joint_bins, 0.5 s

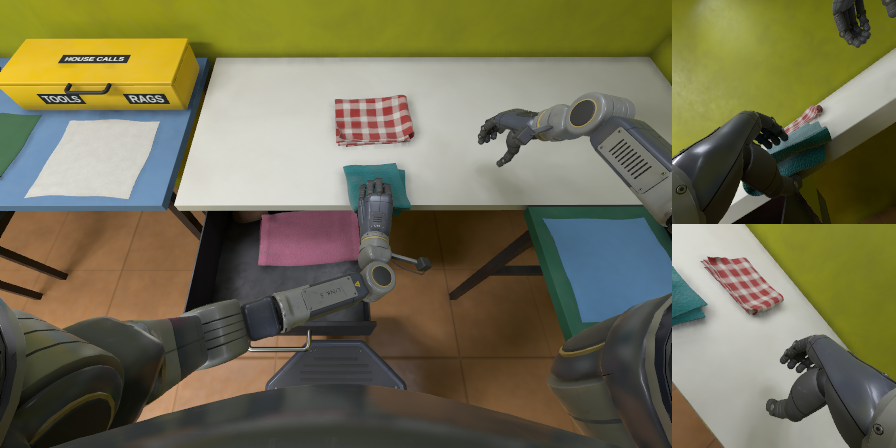R joints 64 71 -92 67 87 -44 -22, 593 -376 882, 3 1 -100, 94 34 3, 56, tips 15 11 125, 21 82 125, 4 82 125, -13 83 122, -27 85 110. L joints -22 20 -52 58 -78 -62 109, 505 -112 796, 73 -6 -68, -68 6 -73, 56, tips 15 -10 124, 21 -80 125, 4 -82 125, -12 -82 122, -27 -82 109. Torso joints 602. Base. Head 0 62. Camera 98 -2 1444, 47 0 -88, 0 -100 0

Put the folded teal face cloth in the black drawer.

128 128 128 128 128 128 128 149 128 128 128 128 128 128 128 128 128 128 128 128 128 128 128 128 126 128 130 127 126 127 106 128 122 128 128 134 128 128 134 128 128 134 128 128 133 128 128 128 128 128 128 128
